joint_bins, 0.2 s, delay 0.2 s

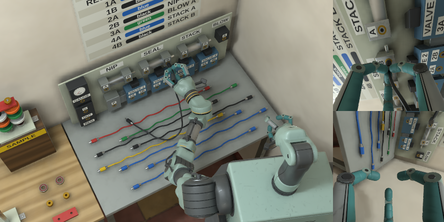R joints -11 17 -14 124 18 -51 43, 463 -164 142, 88 24 -42, 47 -23 85, 41, tips 0 -29 132, 25 15 133, -24 14 132. L joints 31 7 -34 69 -49 -60 122, 719 209 216, 92 39 -1, 12 -31 -94, 5, tips 0 11 134, 8 -5 133, -9 -6 134. Torso joints 509. Base. Camera -391 358 1761, 51 -6 -86, -12 -99 -1

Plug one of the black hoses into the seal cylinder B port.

128 128 128 128 128 128 128 73 128 128 128 128 128 128 128 128 128 131 127 128 121 124 131 133 16 128 128 128 128 128 128 128 128 128 128 128 128 128
